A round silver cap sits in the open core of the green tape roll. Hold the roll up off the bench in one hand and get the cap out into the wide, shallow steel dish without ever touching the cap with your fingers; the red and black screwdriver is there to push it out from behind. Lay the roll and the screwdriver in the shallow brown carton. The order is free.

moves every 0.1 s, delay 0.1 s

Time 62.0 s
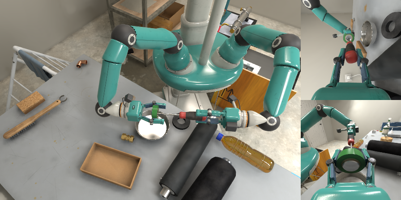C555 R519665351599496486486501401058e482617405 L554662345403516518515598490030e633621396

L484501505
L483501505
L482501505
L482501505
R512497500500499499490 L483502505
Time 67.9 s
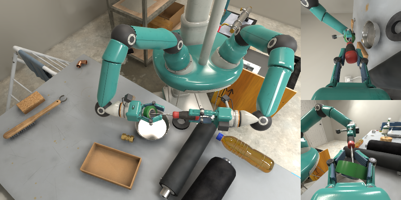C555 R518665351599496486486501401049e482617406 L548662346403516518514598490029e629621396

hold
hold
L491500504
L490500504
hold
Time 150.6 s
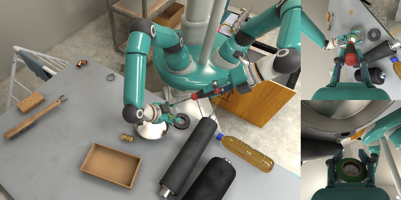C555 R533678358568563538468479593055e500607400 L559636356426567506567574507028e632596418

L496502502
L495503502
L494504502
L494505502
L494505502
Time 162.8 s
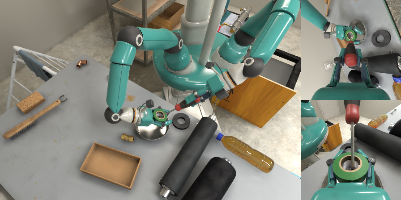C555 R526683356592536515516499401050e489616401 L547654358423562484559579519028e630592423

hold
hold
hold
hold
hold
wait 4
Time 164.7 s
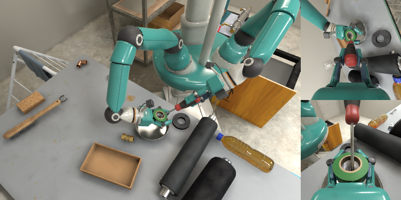C555 R526683356592536515516499401050e489615401 L546654358423561484559579519028e630592423

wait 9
L489509502
hold
hold
L490509502
hold
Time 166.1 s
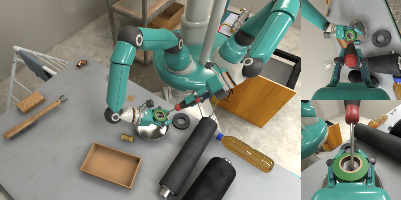C555 R526683356592536515516499401050e489616401 L546654358423562484559579519028e630593423

hold
hold
hold
hold
L489509502
hold
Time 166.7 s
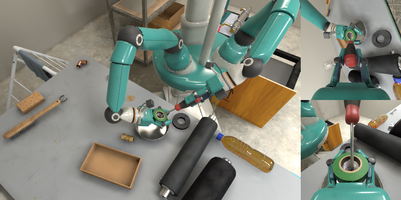C555 R526683356592536515516499401050e489615401 L546654358423561484559579519028e630592423

hold
L490509502
hold
hold
hold
hold
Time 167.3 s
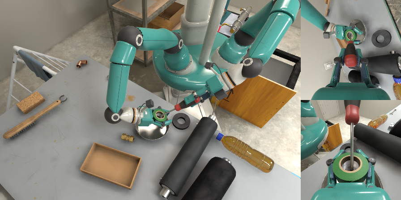C555 R526683356592536515516499401050e489616401 L546655358423562484559579519028e629593423

L490509502
hold
L489509502
hold
hold
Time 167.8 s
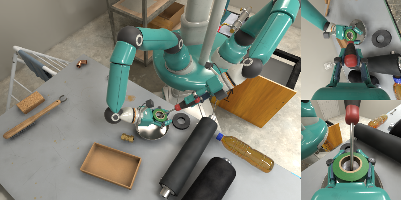C555 R526683356592536515516499401050e489616401 L546655358423562484559579519028e629593422

hold
hold
hold
L490509502
hold
L489509502
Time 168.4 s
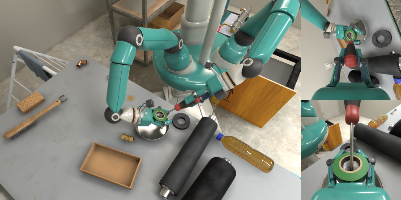C555 R526683356592536515516498401050e489615401 L546655358423561483559579519028e629593423

L489510502501501499500
hold
hold
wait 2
L489509503
hold
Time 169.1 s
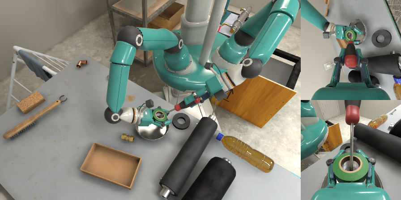C555 R526683356592536515516498401050e489616401 L546655358423562484559578519028e629593422

hold
hold
hold
hold
hold
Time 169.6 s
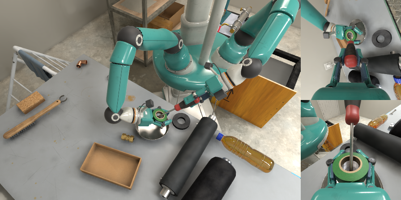C555 R526683356592536515516498401050e489616401 L546655358423562484559578519028e629593422

hold
hold
hold
hold
hold
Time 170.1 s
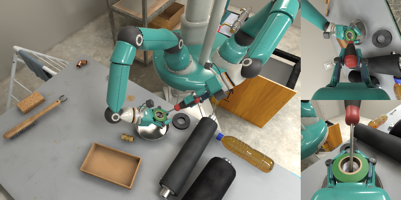C555 R526683356592536515516498401049e489616401 L545655358423562484559579519028e629593422

R509493501
hold
hold
hold
hold
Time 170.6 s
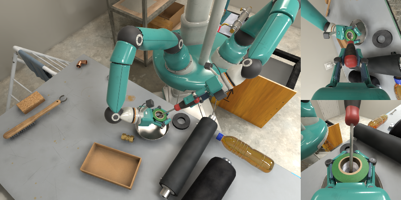C555 R526683356592536515516498401049e489615401 L545655358423561484558579519028e629593422

hold
hold
hold
L490509502
hold
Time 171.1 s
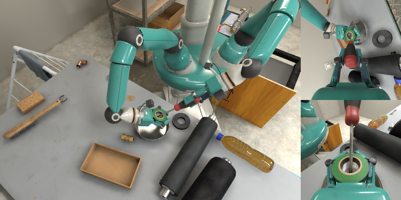C555 R526683356592536515516498401049e489616401 L545655358423561484559579519028e629593422

hold
hold
hold
L490510502
hold
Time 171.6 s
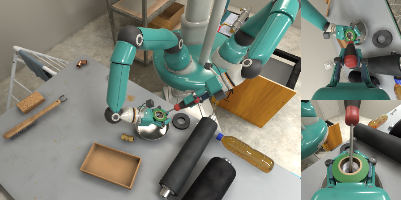C555 R526683356592536515517498401049e489615401 L545655358423561484558579518028e629593422

hold
hold
hold
hold
hold
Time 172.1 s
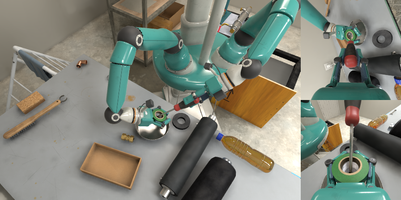C555 R526683356592536515517498401049e489616401 L545655358423561484559579518028e629593422

hold
hold
L489510503
hold
hold
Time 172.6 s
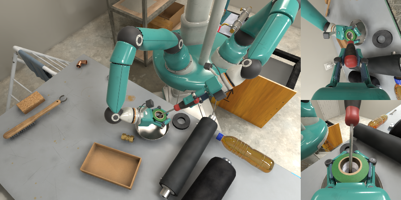C555 R526683356592536515516498401049e489616401 L545655358423562484559579519028e629593422

hold
hold
hold
hold
L489510502
hold
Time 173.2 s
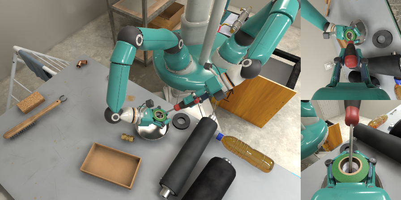C555 R526683356592536515517498401049e489616401 L545655358423561484559579519028e629593422

hold
hold
hold
hold
hold
hold
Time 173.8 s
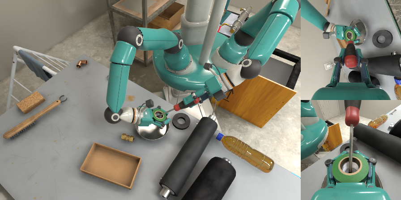C555 R526683356592536515516498401048e489616401 L545655358423561484559579519028e629593422

hold
hold
L489510502
hold
hold
L489510503
hold
L489511503
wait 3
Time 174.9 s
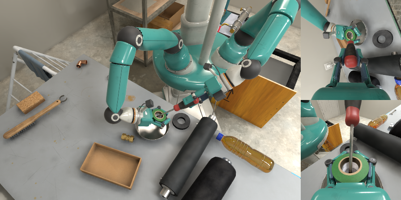C555 R526683356592536515516498401048e489616401 L545655357423561484559579519029e629593422

L489510503
hold
L489511503
L489511503
hold
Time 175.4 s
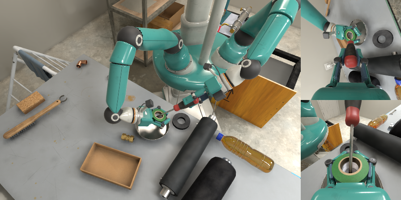C555 R526683356592536515516498401048e489616401 L545655357422561484558579518029e628593422

hold
hold
hold
hold
hold
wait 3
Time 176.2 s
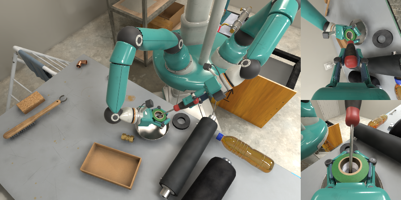C555 R526683356592536515516498401048e488616401 L545655357423562483559579519029e628593422

hold
hold
hold
hold
hold
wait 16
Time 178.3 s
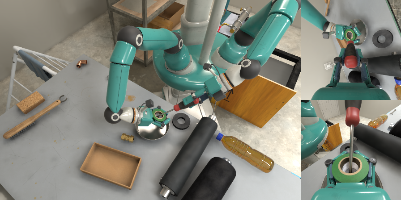C555 R526683356592536515516498401048e489616401 L545656357423562483559579519029e628593422

hold
hold
hold
hold
hold
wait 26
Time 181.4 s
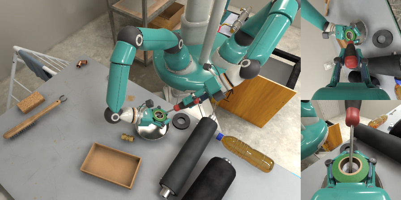C555 R526683356592536515516498401048e489616401 L545656357423562483559578519029e628593422

hold
hold
hold
hold
hold
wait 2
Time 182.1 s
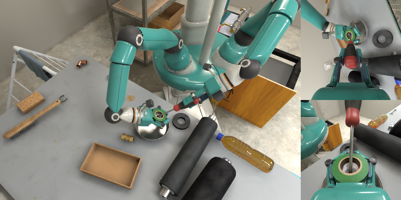C555 R526683356592536515516498401048e489615401 L545656357423562483559578519029e628593422

hold
hold
hold
hold
hold
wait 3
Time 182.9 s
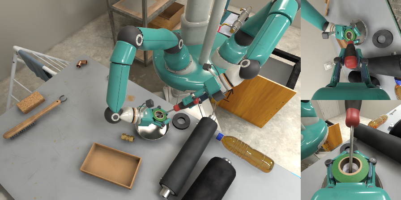C555 R526683356592536515516498401048e489615401 L544656357423562483559579519029e628593422

hold
hold
hold
hold
hold
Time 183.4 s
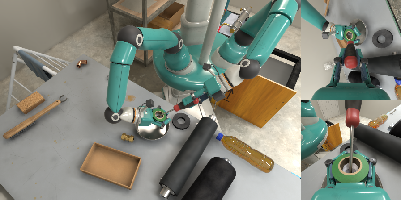C555 R526683356592536515516498401048e489615401 L544656357423562483559578519029e628593422

hold
hold
hold
hold
hold
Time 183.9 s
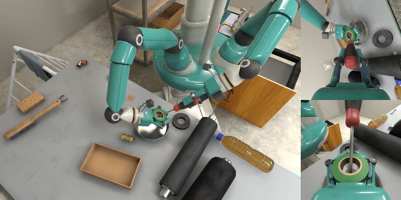C555 R526683356592536515516498401048e489615401 L544656357423562483559578519029e628593422

hold
hold
hold
hold
hold
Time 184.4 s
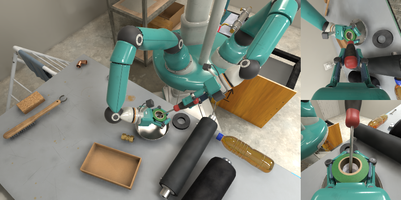C555 R526683356592536515516498401048e489615401 L544656357423562483559578519029e628593422

hold
hold
hold
hold
hold
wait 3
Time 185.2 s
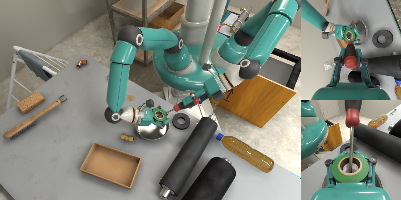C555 R526683356592536515516498401048e489615401 L544656357423562483559578519029e628593422

hold
hold
hold
hold
hold
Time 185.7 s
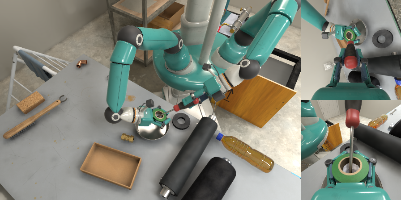C555 R526683356592536515516498401048e489615401 L544656357423562483559578519029e628593422

hold
hold
hold
hold
hold
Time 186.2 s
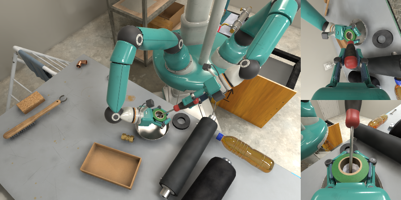C555 R526683356592536515516498401048e489615401 L544656357423562483559578519029e628593421

hold
hold
hold
hold
hold
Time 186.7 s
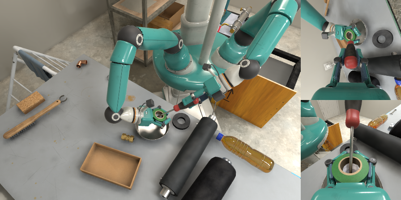C555 R526683356592536515516498401048e489615401 L544656357423562483559578519029e628593422

hold
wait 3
L490508503
hold
hold
hold
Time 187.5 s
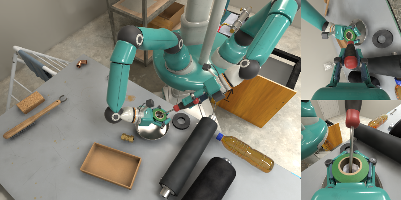C555 R526683356592536515516498401048e489615401 L544656357423562483559578519029e628593421

hold
hold
hold
hold
hold
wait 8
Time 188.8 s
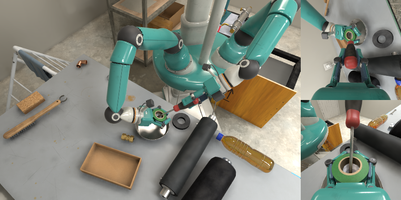C555 R526683356592536515516498401048e489615401 L544656357423562483559578519029e628593421

hold
hold
L490508504
hold
hold
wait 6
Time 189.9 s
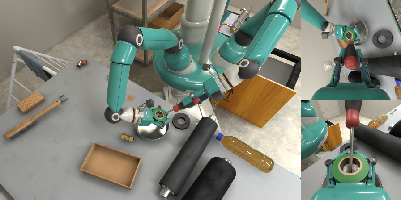C555 R526683356592536515516498401048e489615401 L544656357423562483559578519029e628593421

hold
hold
L491509503
hold
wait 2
L490508504
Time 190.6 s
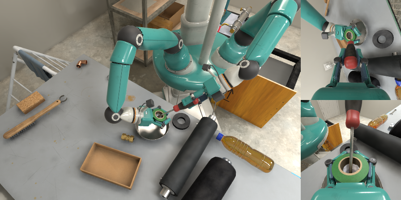C555 R526683356592536515516498401048e489615401 L544656357423562483559579519029e628594421

hold
hold
hold
hold
hold
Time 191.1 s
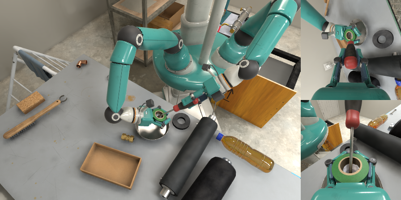C555 R526683356592536515516498401048e489615401 L544656357423562483559578519029e628593421

hold
hold
hold
hold
hold
hold
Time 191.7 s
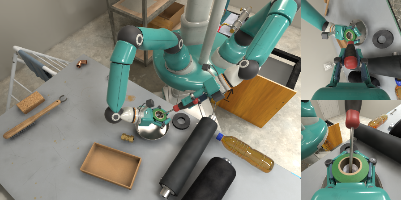C555 R526683356592536515516498401048e489615401 L544656357423562483559578519029e628594421

hold
hold
hold
hold
hold
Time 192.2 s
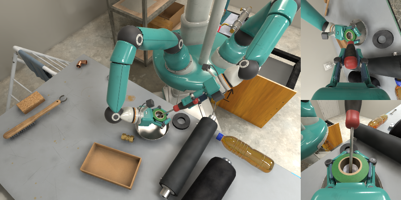C555 R526683356592536515516498401048e489615401 L544656357423562483559578519029e628594421

hold
hold
hold
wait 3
L490508503
hold
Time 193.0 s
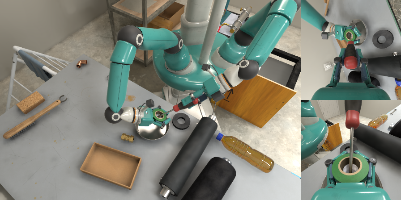C555 R526683356592536515516498401048e489615401 L544656357423562483559578519029e628594421

hold
hold
hold
hold
hold
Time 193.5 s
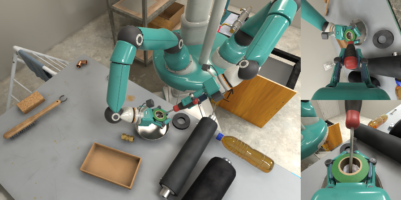C555 R526683356592536515516498401048e489615401 L544656357423562483559578519029e627594421

hold
hold
hold
hold
hold
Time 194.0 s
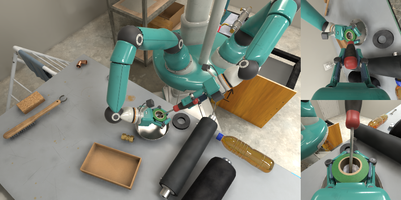C555 R526683356592536515516498401048e489615401 L544656357423562483559578519028e627594421

L494506504
L498503504
L501501504
L502499504
L503497504
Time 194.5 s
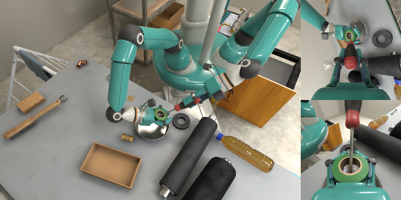C555 R528682356592537515517498401048e489614401 L545656358423562483559579519028e628593422

L505496503501501499500
R500499500499500504500 L504495503500500498500
R499501500499500507500 L501493502499499496500
R498501501498500508500 L498493503499499495500
R498501501498500509500 L498493503499498496500
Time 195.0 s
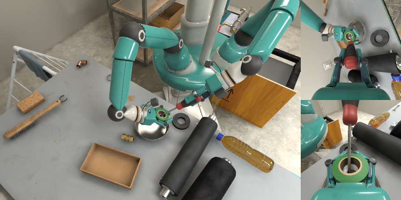C555 R528682356589544515517498402048e491612402 L546654359426565483562576519028e629592424

R497501500499500509500 L498494504499498496500
R498501500499500509500 L498494504499498496500
R498501500498500508500 L497495503499498495500
R497501500498500508500 L498495502499498495500
R497501500498500509500 L498495503498498496500
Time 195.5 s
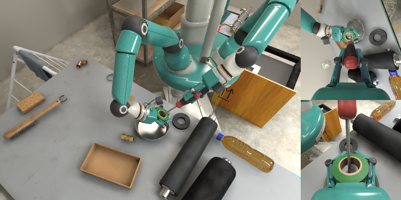C555 R527683356581557513517498402048e493608405 L545652360432571480568571520028e627590426

R498500500498500508500 L497495503499498497500
R499499500499500505500 L498496502499499498500
L499498501
hold
hold
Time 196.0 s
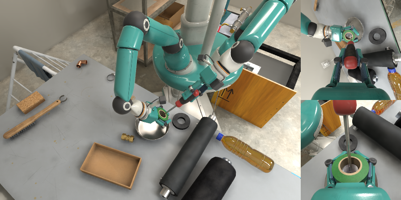C555 R526684356575565512518498402048e495605407 L544651361436573477570568520028e626589428

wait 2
L499499500
L498500500
L498501501
L498501501500500500500
L498501500
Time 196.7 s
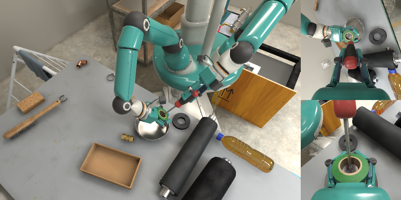C555 R526684356575564512518498402048e495605407 L544651361436573477570568520028e625590428

R500498501 L497502500
L497503500
L497503500
L496503500
L496504500
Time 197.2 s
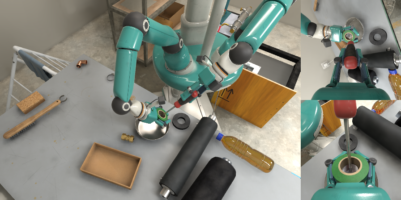C555 R526685356576564512517498402048e494606406 L543652361436573477570568520028e625590427

L495505500
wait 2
L496505500
L495505500
hold
L495505500
L495506500
hold
